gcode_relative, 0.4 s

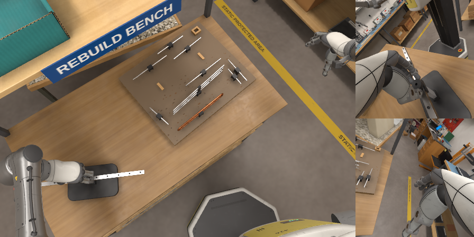R 633 -296 276, 0 0 -100, 100 0 0, 104, tips 9 -10 133, 25 112 135, 7 113 135, -11 113 131. L 423 605 159, 0 0 -100, 16 99 0, 20, tips 15 -31 134, 26 -69 135, 6 -67 134, -11 -47 60. Base. Camera 272 295 1098, 29 -7 -95, -23 -97 0

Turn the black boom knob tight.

T2 G91 G1 X0.0 Y0.2 Z0.1 A0.1 B-0.1 C6.9 S23.3
T2 M100 (thumb) 0.2 10.3 1.5
T2 M100 (index) 0.7 -7.0 1.5
T2 M100 (middle) -0.1 -5.1 1.6
